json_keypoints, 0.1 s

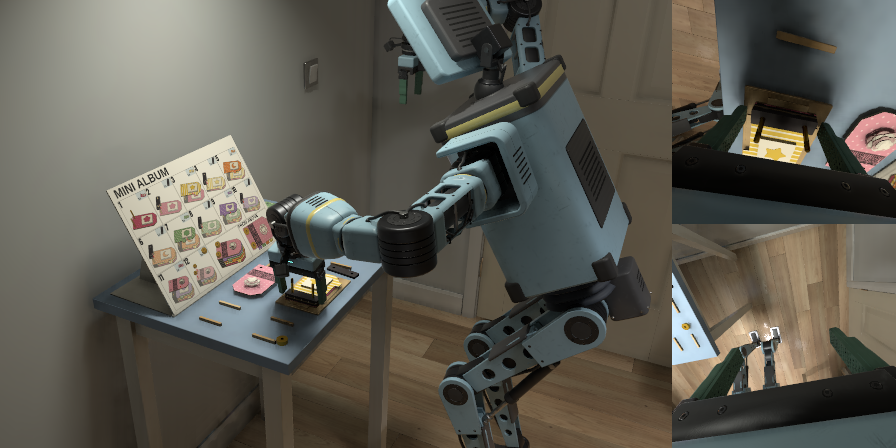R 439 -305 286, 0 0 -100, 0 -100 0, 110. L 388 449 31, -1 -20 -98, 100 -1 -1, 90. Base. Camera -253 1552 813, 41 -80 -44, -89 -45 0
{"right": {"points": [438.6, -304.9, 406.3, 438.7, -239.9, 286.3, 438.7, -369.9, 286.3]}, "left": {"points": [389.5, 473.1, 148.2, 443.4, 448.0, 30.4, 333.4, 449.5, 31.1]}, "base": [0.0, 0.0, 0.000]}

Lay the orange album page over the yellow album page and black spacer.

{"left": {"points": [389.4, 473.1, 152.8, 443.4, 447.9, 35.0, 333.4, 449.5, 35.6]}, "base": [-0.1, -0.2, 0.000]}
